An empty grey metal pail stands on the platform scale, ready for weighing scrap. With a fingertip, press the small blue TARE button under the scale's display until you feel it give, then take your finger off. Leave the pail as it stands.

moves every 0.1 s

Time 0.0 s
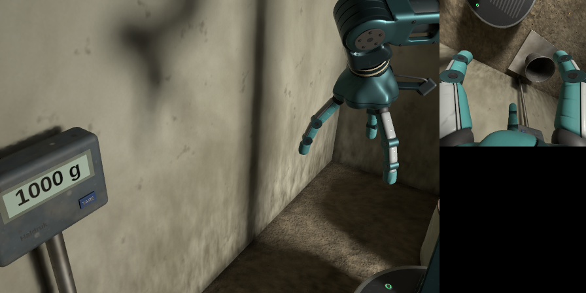C529 R559587401500600500439500421148t500416653i573542653m427542653e613517392

hold
Rt500508503i497498502m503498502
Rt500538510i483490507m517490507
Rt500571507i464479510m536479510
Rt500594490i453473508m547473508
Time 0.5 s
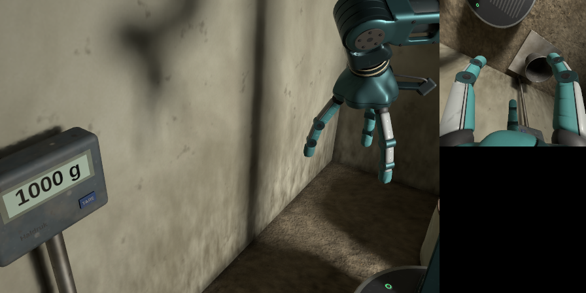C529 R559587401500600500439500421107t500450662i559534659m441534659e613517392

Rt500582475i457475503m543475503
Rt500548478i472484499m528484499
Ri494496500m506496500
Rt500505496i499499499m501499499
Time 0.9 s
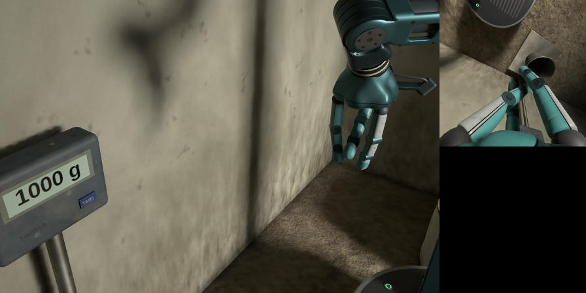C529 R559587401500600500439500421032t500529640i519511662m481511662e613517392

Rt500493505i496498492m504498492
Rt500478512i492496473m508496473
Rt500473513i498499456m502499456
Rt500479508i504502460m496502460
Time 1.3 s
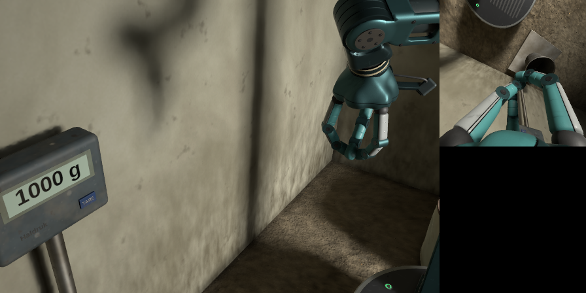C529 R559587401500600500439500421015t500518646i513507640m487507640e613517392

Rt500483507
Rt500491503i503502492m497502492
Ri502501496m498501496
hold
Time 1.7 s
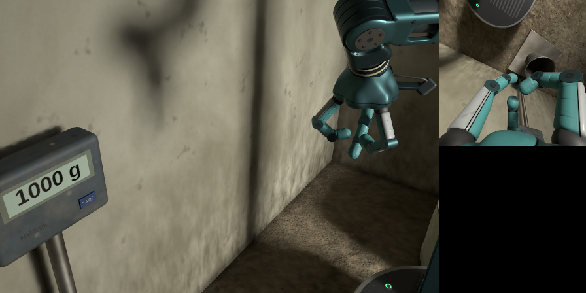C529 R559587401500600500439500421010t500501653i517510615m483510615e613517392

R495500500498502503500i500500498m500500498
R488499499496505506500
R478499499493510511500
R469499498490514517500
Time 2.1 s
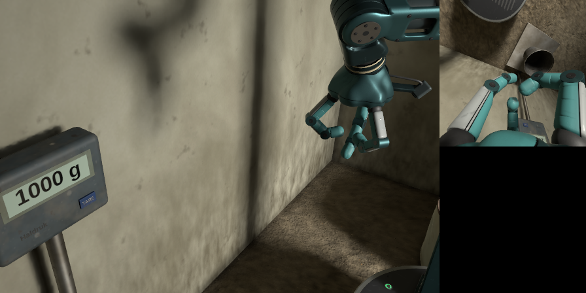C529 R554587401491599495434490426010t500500653i517510613m483510613e612517393

R464499498488516520500
R463499498488517520500
R462499498488517520500
R462500498488516520500
